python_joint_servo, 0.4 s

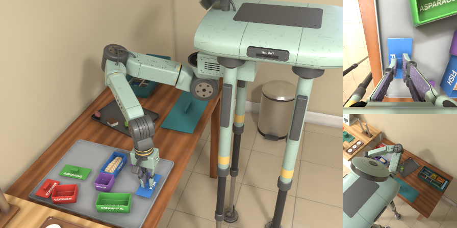R joints -13 108 -93 125 -76 78 45, 320 381 30, 0 0 -100, 100 2 0, 11. Torso joints 565. Base. Camera -110 1132 961, 32 -74 -60, -93 -36 -5
arm.servo_j([-0.231, 1.887, -1.615, 2.180, -1.330, 1.360, 0.789])
arm.gripper.move(0.011)
torso.move(0.565)
base.move(0.000, 0.000, 0.000)

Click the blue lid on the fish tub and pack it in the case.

arm.servo_j([-0.216, 1.906, -1.579, 2.173, -1.296, 1.380, 0.773])
arm.gripper.move(0.000)
